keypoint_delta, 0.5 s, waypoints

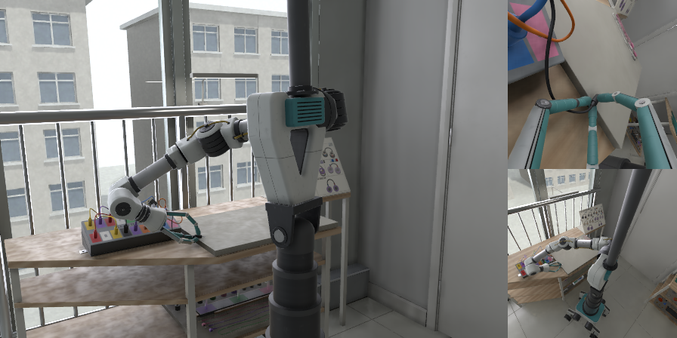R -211 504 1415, 71 55 45, 70 -42 -59, 8, tips 0 -8 198, 14 8 199, -6 4 199. Base. Camera 533, 0 18 98, 100 1 0

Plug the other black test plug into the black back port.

R502403512467536486458551493t500508498i486492495m511493495 B500500500
